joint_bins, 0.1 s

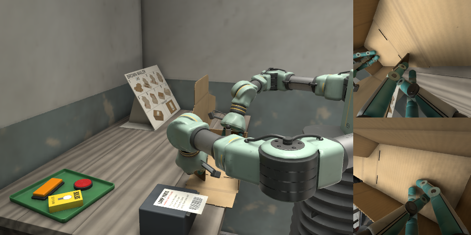R joints 87 42 -92 116 -117 68 -13, 484 -74 849, 20 45 -87, -29 -82 -49, 28, tips 0 34 130, 13 12 154, -13 7 155. L joints 85 45 -88 88 -85 73 105, 548 139 859, 2 -61 -79, 2 79 -61, 28, tips 0 -33 130, 11 -12 155, -15 -8 156. Torso joints 260. Base. Camera 375 939 1286, 27 -92 -29, -96 -28 0

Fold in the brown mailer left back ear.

128 128 128 128 128 128 128 83 128 128 128 129 129 129 127 129 128 132 125 123 139 119 121 147 53 128 128 128 128 128 128 128 128 128 128 128 128 128
